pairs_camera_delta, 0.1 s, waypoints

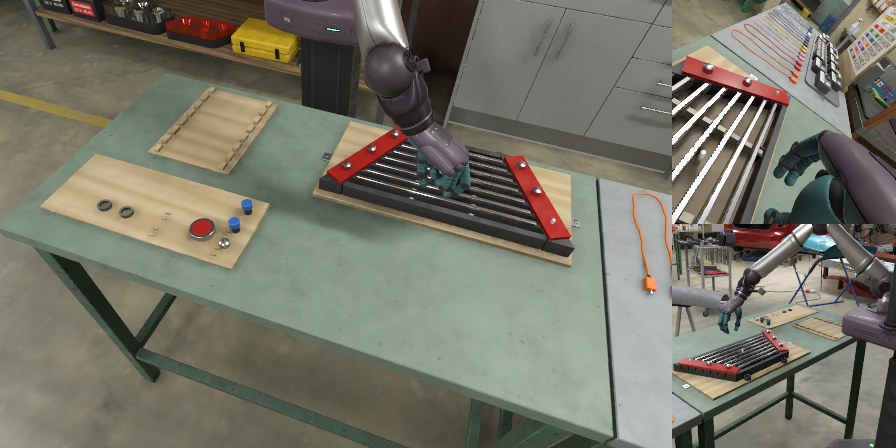R 186 -73 792, -2 64 76, 91 33 -25, 31, tips 15 23 125, 24 70 126, 6 70 125, -10 41 66, -22 39 60. Base. Camera 1525, 4 -63 -77

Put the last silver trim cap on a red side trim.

position x=-93 y=+11 z=-14 rotation rx=+0.2 ry=-0.2 rz=+0.0 grip=-1 thumb thumb_x=+0 thumb_y=+1 thumb_z=+0 index index_x=+0 index_y=+0 index_z=+0 middle middle_x=+0 middle_y=+0 middle_z=+0 ring ring_x=+0 ring_y=+0 ring_z=+0 little little_x=+1 little_y=+1 little_z=-1 | base forward=+0 left=+0 turn_left=+0.0
